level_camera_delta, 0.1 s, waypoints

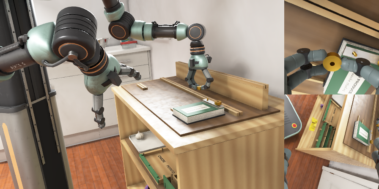R -78 180 610, 15 70 70, 58 -64 51, 126, tips 0 -75 146, 12 74 147, -12 74 147. L 210 306 1045, 0 100 -6, 60 -5 -80, 16, tips 0 20 129, 12 -15 131, -12 -13 130. Base. Camera 390, -3 28 96, 100 10 0

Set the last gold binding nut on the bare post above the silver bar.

R499500501499500500500 L516495469504471501485t500496498i500505498m500503498 B500500500
